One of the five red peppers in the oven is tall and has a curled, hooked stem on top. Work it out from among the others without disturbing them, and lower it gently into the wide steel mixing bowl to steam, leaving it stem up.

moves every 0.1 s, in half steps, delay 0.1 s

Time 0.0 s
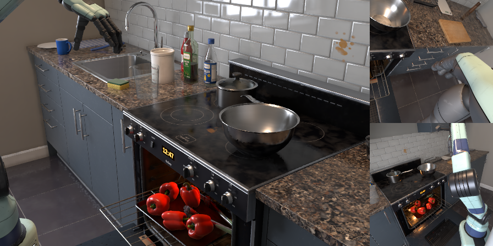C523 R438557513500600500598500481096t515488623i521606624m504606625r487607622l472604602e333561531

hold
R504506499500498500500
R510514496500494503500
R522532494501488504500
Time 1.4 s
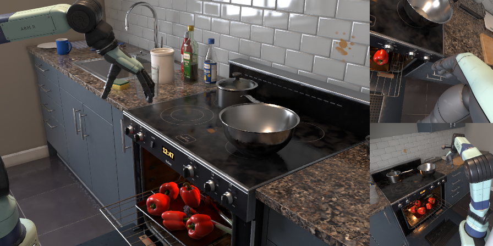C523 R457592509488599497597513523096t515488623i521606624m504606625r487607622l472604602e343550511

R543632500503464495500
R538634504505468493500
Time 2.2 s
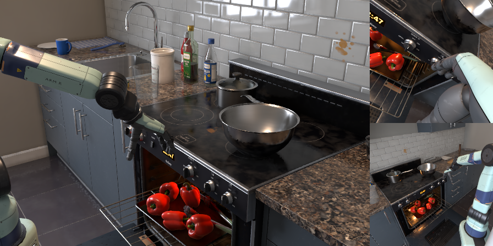C523 R468636511495600501584503554096t515488623i521606624m504606625r487607622l472604602e363545480

R504634539525508486500
R503626543525514486500
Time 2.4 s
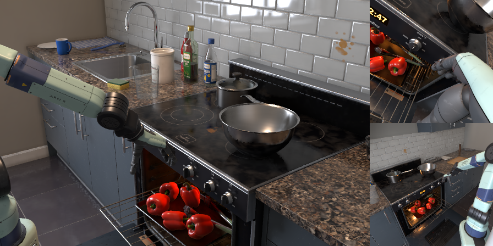C523 R470648514499600507583497555096t515488623i521606624m504606625r487607622l472604602e371547470

R502616546526520488500
R499604548525524489500
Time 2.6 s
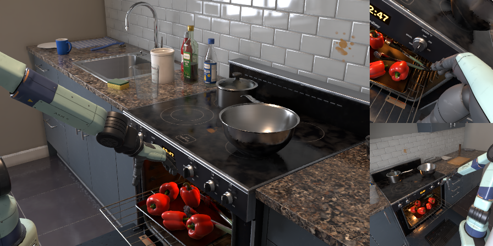C523 R470658517503599514585490552096t515488623i521606624m504606625r487607622l472604602e379551461

R499594551525526489500
R498586552522528489500
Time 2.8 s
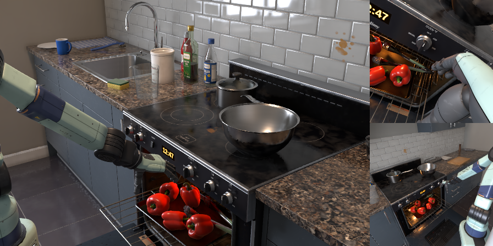C523 R470667522507597521587484546096t515488623i521606624m504606625r487607622l472604602e389557452

R497578555521530490500
R500572558519532491500
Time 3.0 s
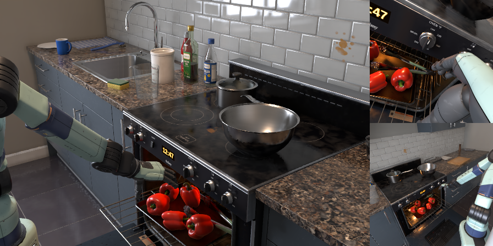C523 R470674526512596527590478538096t515488623i521606624m504606625r487607622l472604602e400565444

R501570560519534491500e631620492
R502568564519536491500e634626514
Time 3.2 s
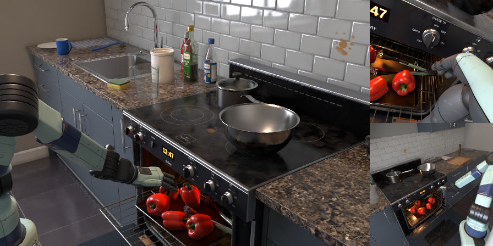C523 R470679530515594530592475532096t515488623i521606624m504606625r487607622l472604602e410573441

R504568568518538490500e633632538
R507568576518540490500e631634569
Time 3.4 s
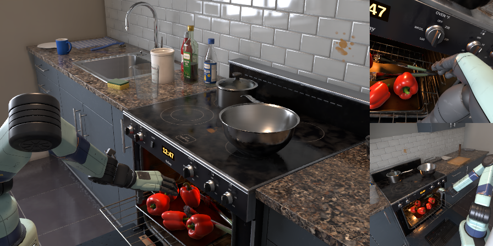C523 R471686536522591534594471519096t515488623i521606624m504606625r487607622l472604602e421583441

R511570583516542488500e625638598
R515572590516542488500e613640622
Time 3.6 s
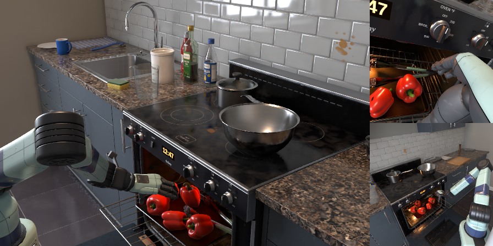C523 R472691542528589536594468507096t515488623i521606624m504606625r487607622l472604602e431594445

R521572598516544488500e598640640
R528574603514540488500e577634647
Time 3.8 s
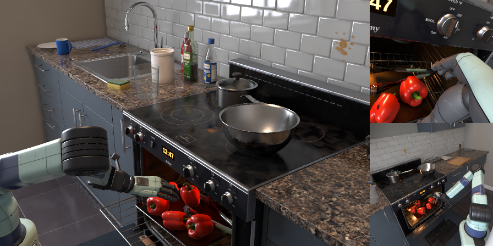C523 R473697549535586537593465494096t515488623i521606624m504606625r487607622l472604602e441605454

R536574606511536488500e556626647
R551574602505526490500e536604630
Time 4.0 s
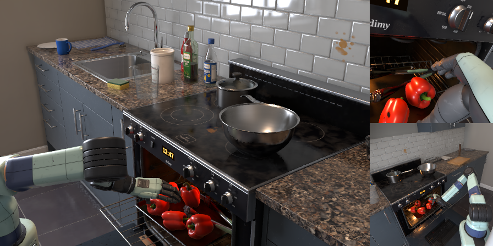C523 R475701555540584536592463484096t515488623i521606624m504606625r487607622l472604602e449617466

R563570594500512494500e519580605
R568562579496500495500e509552574
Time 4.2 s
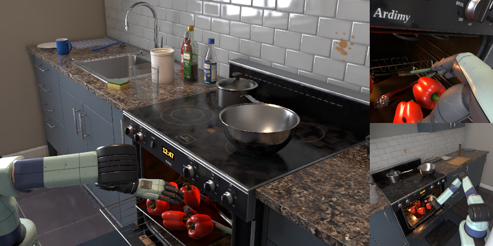C523 R479709566547581534588461473096t515488623i521606624m504606625r487607622l472604602e452626477

R565550566493490498500e502532551
R555538548490486498500e500518534
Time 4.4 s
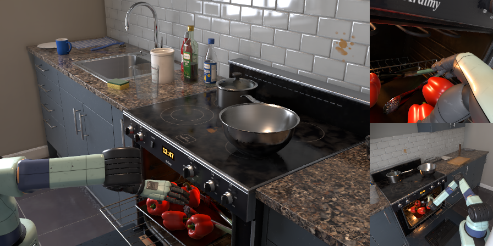C523 R485714573549581532587460471096t515488623i521606624m504606625r487607622l472604602e453632485

R541526536490486501500
R525516523493488501500
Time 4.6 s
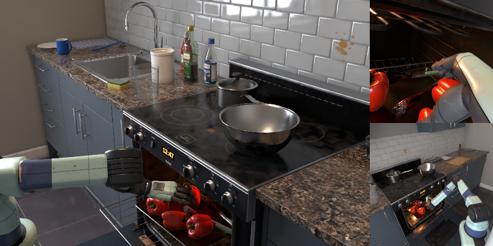C523 R488717577548581532587459474096t515488623i521606624m504606625r487607622l472604602e453634488

R513508512
hold
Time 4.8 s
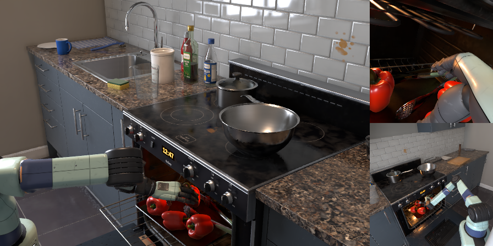C523 R492720580546583532588458480096t515488623i521606624m504606625r487607622l472604602e453634490

hold
hold
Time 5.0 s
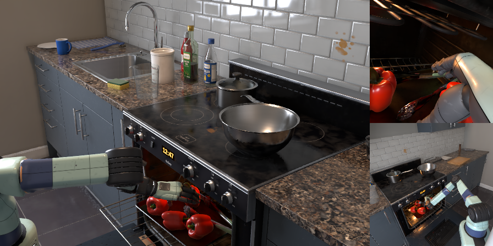C523 R493720580546583532589458481096t515488623i521606624m504606625r487607622l472604602e453634490

R504504507499498498500
R509510516496496498500
R516522531490490498500
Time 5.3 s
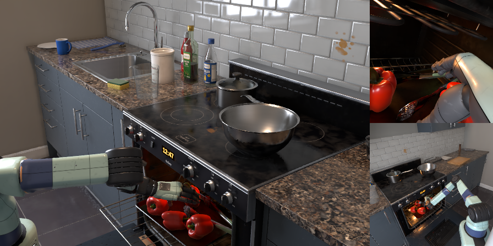C523 R493720580546583532589458481096t515488623i521606624m504606625r487607622l472604602e453634490

R523530541485482497500
R525538547479474497500
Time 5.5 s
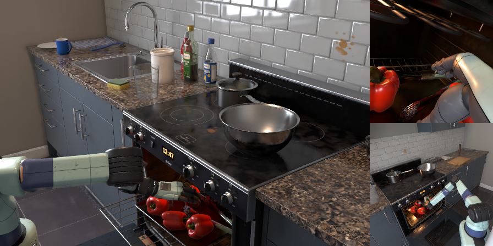C523 R494722582546583531589457484096t515488623i521606624m504606625r487607622l472604602e453635492

R526538549473470497500
R522532550470468496500e494500539
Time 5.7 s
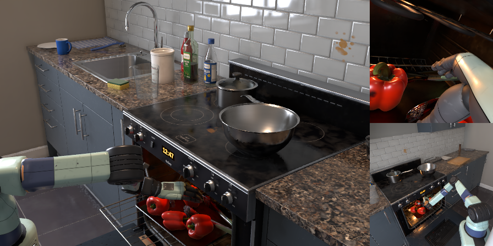C523 R496724586545584530589456492096t515488623i521606624m504606625r487607622l472604602e453635496

R518522551470466496500
R513510552470468496500
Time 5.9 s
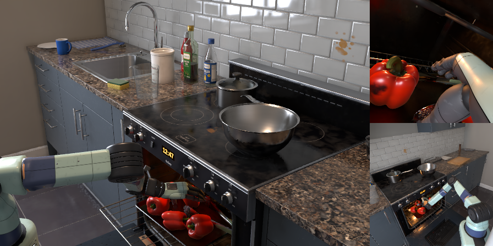C523 R498728590543586526589455504096t515488623i521606624m504606625r487607622l472604602e453635499

R509500553472470498500
R506496550473472499500
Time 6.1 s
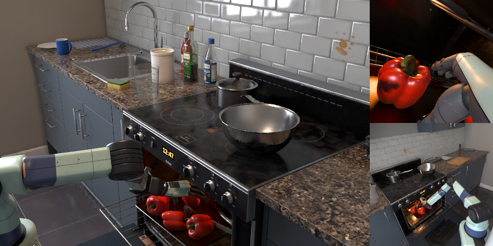C523 R499729594541588523588455516096t515488623i521606624m504606625r487607622l472604602e452635502

R504496547476474500500
R500500540477476501500
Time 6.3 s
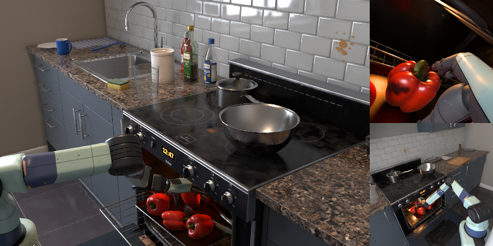C523 R500729598540590519586456526096t515488623i521606624m504606625r487607622l472604602e451632506

R499504535479478500500
R496506530483480502500
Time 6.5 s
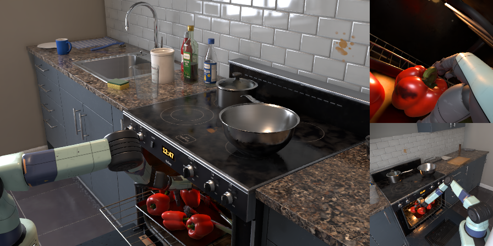C523 R500729601539591517584458533096t515488623i521606624m504606625r487607622l472604602e450631509

R496508522487484500500
R496504514
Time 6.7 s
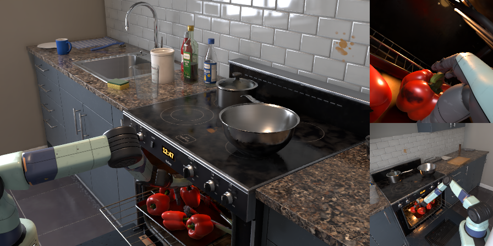C523 R500729604537592513582461543096t515488623i521606624m504606625r487607622l472604602e449629512

hold
hold
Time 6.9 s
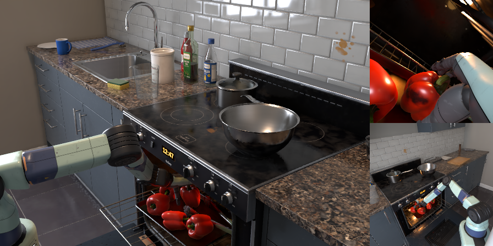C523 R499730605537592512580462547096t515488623i521606624m504606625r487607622l472604602e449629513

Rt500505501i500495501m500495500r500495500l500497502
hold
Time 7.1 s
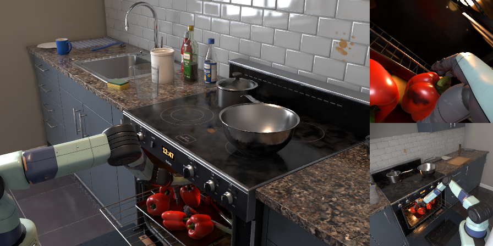C523 R499730606537592512580462547096t515488623i521605624m504606625r487606622l472604602e449629513

Rt500505501i500493501m500495500r500495500l500497502
Rt500506500i500494500m500495500r500495500l500496502
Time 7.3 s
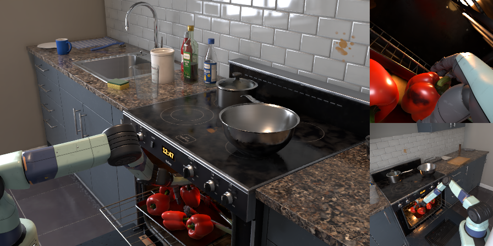C523 R499730606537592512580462547094t515493624i521601625m504602625r488602622l472602604e449629513

Rt500506500m500495500r500495500
Rt500505500i500496500m500495500r500495500l500497501
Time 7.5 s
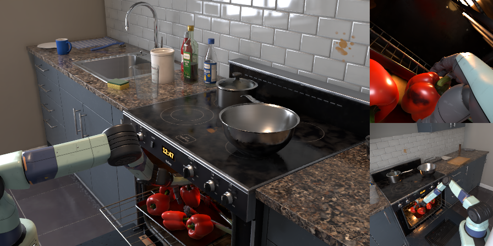C523 R499730606537592512580462547086t515496624i521596626m504599625r488599622l472599605e449629513

Rt500505500i500495500m500495500r500495500
Rt500506500i500495500m500495500r500495500l500499501
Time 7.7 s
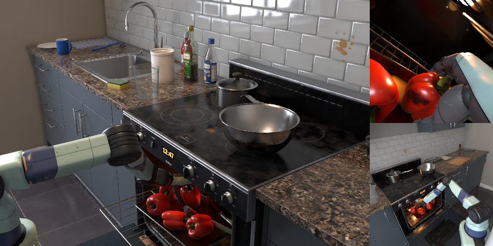C523 R499730606537592512580462547081t515499624i521594625m504596625r488596622l472597606e449629513

Rt500506500i500496500m500495500r500495500l501490503
Rt500505500i500495500m500495500r500495500l501486503
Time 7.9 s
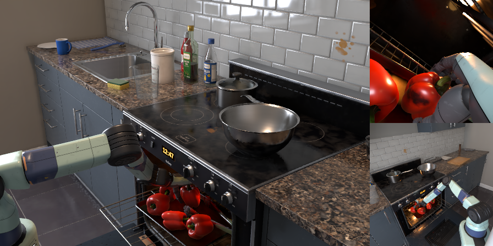C523 R499730606537592512580462547073t515503624i521590625m504592625r488592622l472597606e449629513

Rt500505500i500495500m500495500r500495500
Rt500505500i500495500m500499500r500495500l500493501
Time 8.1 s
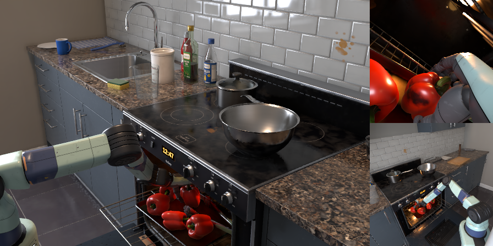C523 R499730606537592512580462547069t515505624i521588625m504590625r488590622l473588609e449629513

Rt500503500i500499500r500495500l500501500
Rt500509500i500496500m500498500
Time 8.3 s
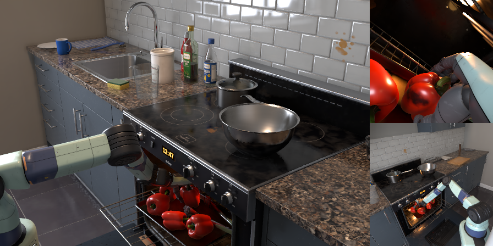C523 R499730606537592512580462547067t515506624i521586625m504589625r488587622l473583609e449629513

Rt500516500i500493500m500495500
Rt501518499i500491500m500494500
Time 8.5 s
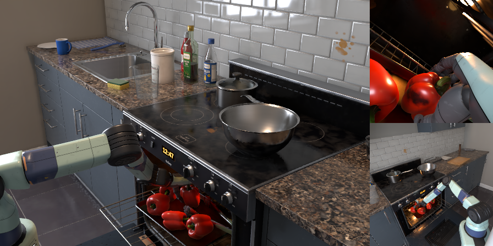C523 R499730606537592512580462547066t515508624i521587625m504590625r488584622l473585609e449629513

Rt501517499i500489500m500493500r500498500l500499500
Rm500492499
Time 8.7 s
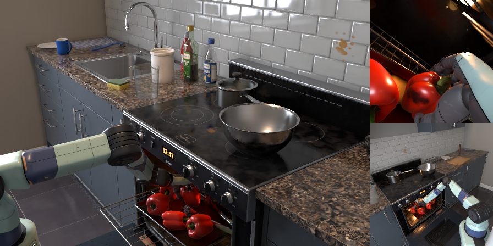C523 R499730606537592512580462547063t515510625i521586625m504589625r488584622l473585609e449629513

hold
Rt500517498
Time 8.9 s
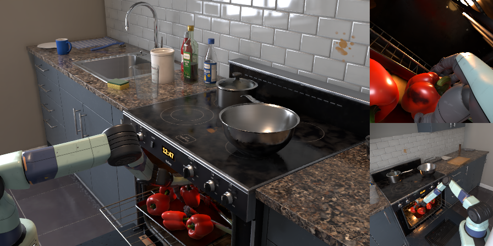C523 R499730606537592512580462547062t516509625i521585626m504588625r488582622l473584609e449629513

hold
hold
R498500501505500496500
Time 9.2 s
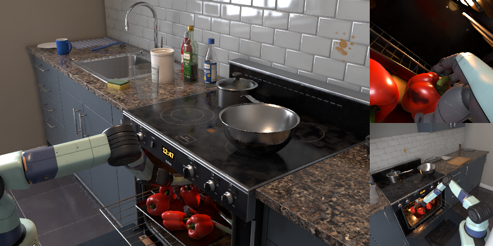C523 R499730606537592512580462547062t515510625i521585626m504588625r488582622l473584609e449629513

R497498500509498492500
R493496498519494486500e512530468
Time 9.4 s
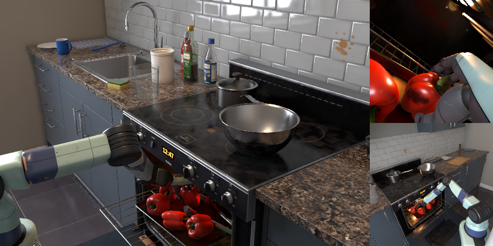C523 R499730606537592513579461547062t515510624i521585626m504588625r488582622l473584609e449629513

R490492495526492481500e515540456
R488488492533488477500
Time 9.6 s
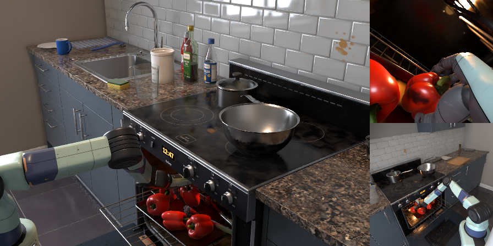C523 R499730606541590518577456546062t515510624i521585626m504588625r488582622l473584609e449631512

R484484490533488474500
R483480486533486474500
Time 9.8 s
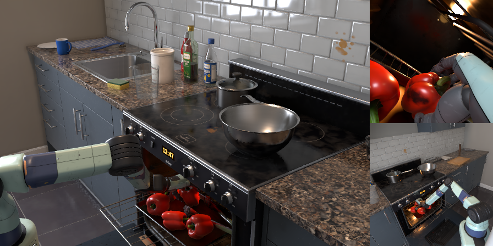C523 R498729606546585527572447544062t515510624i521585626m504588625r488582622l473584609e451634508

R480478483530486477500
R483478480526486481500
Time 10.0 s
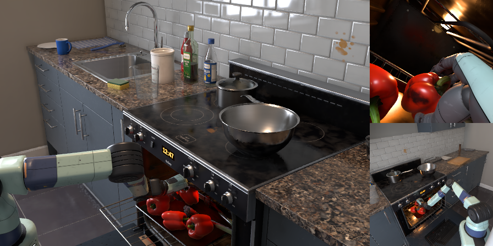C523 R497727605551578536567438541062t515510624i521585626m504588625r488582622l473584609e452638504

R484482482519490486500
R490488488512494490500
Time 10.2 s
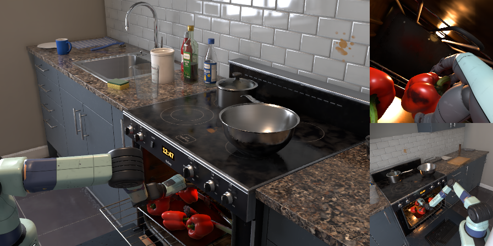C523 R495725603553573543561431539062t515510624i521585626m504588625r488582622l473584609e453640500

hold
hold
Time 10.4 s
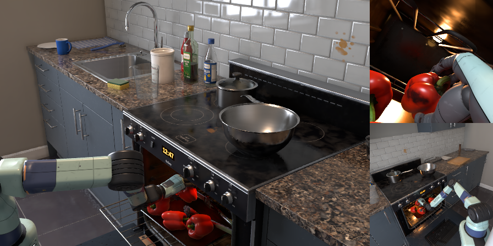C523 R494723603555569547559428537062t515510624i521585626m504588625r488582622l473584609e453641498

hold
hold
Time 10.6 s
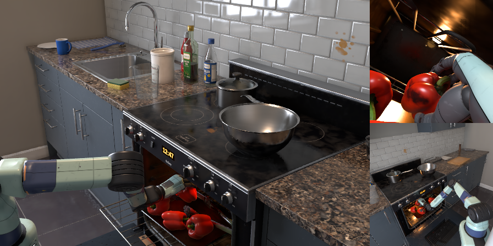C523 R494724603555569547558428537062t515510624i521585626m504588625r488582622l473584609e453642497

R495494494505496496500
R487486485509494492500
R477478470514492488500
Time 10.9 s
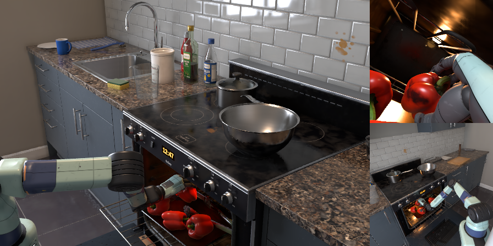C523 R494723603555569548558428537062t515510624i521585626m504588625r488582622l473584609e453642497

R469472461517492486500
R464472452517492486500e504504449
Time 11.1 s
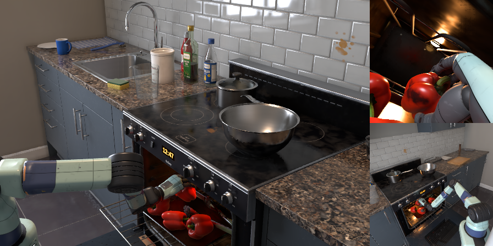C523 R493722601556566550556425536062t515509624i521585626m504588625r488582622l473584609e453642495

R463470448515492487500e502500448
R459472440512494490500e503496445
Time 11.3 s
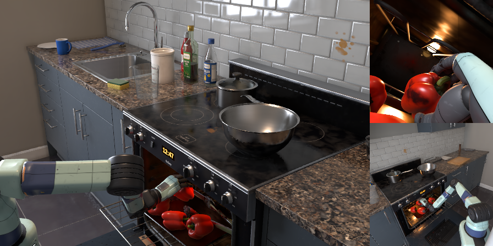C523 R490719597558560555551421533062t515509624i521585626m504588625r488582622l473584609e453642491

R457470434511494491500
R449468425509496492500
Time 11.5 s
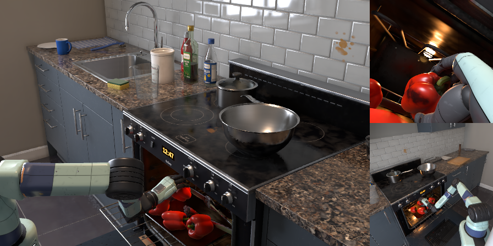C523 R487717593558556559548418531062t515509624i521585626m504588625r488582622l473584609e454642487

R443464419508498493500
R440456415
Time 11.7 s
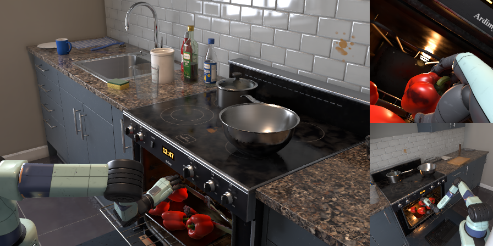C523 R483714587559553561545416530062t515509624i521585626m504588625r488582622l473584609e454640482

R438446410502504499500
R438430410501508502500
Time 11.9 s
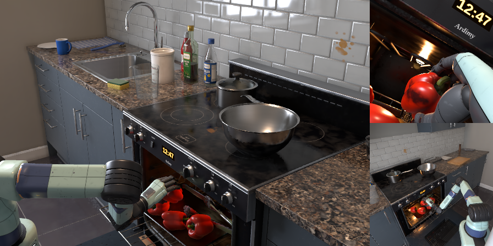C523 R479712582559552562544415529062t515509624i521585626m504588625r488582622l473584609e453638477

R440418412500514503500
R445406418498522504500t502517499m500494500
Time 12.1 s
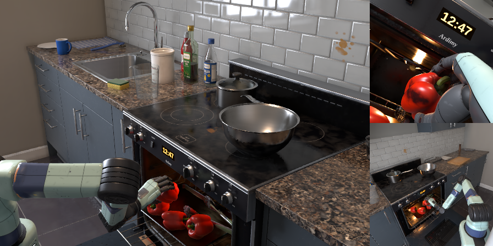C523 R473706573560551561544415528062t515509624i521585626m504588625r488582622l473584609e452633471

R450396427495528504500e477432443
R459388437495532504500
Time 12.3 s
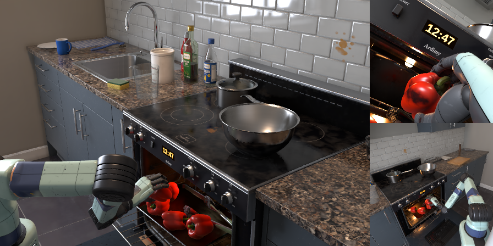C523 R468699566563552558547415525062t515509624i521585626m504588625r488582622l473584609e451628466

R470384447495536504500
R482380458495538504500
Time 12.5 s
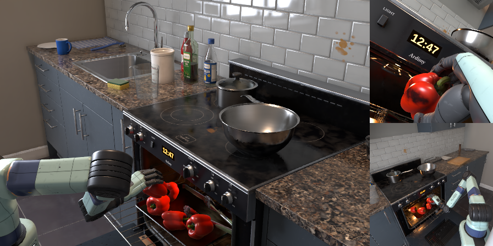C523 R465692562566553553549416523062t516509625i521585626m504588626r488582622l473584609e449622462

R493376464495540504500
R506372474495540504500e474430488
